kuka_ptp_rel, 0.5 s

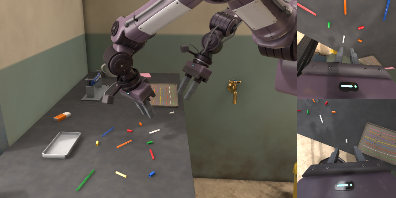R joints 110 -3 -107 98 -44 1 126, 400 218 872, 17 47 -87, 94 -34 0, 48. L joints 1 120 -27 105 -46 51 22, 363 425 871, 1 -50 -86, 100 0 1, 21. Torso joints 612. Camera -220 926 1208, 71 -61 -36, -65 -76 0

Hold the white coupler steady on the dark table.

R: PTP_REL {A1 -3.65, A2 -6.59, A3 -3.77, A4 -8.55, A5 3.44, A6 -0.35, A7 -1.91}
R: GRIP(20.5)
L: PTP_REL {A1 8.47, A2 0.59, A3 -18.10, A4 -12.51, A5 1.67, A6 6.50, A7 -3.93}
SET_torso({t1 0.9})
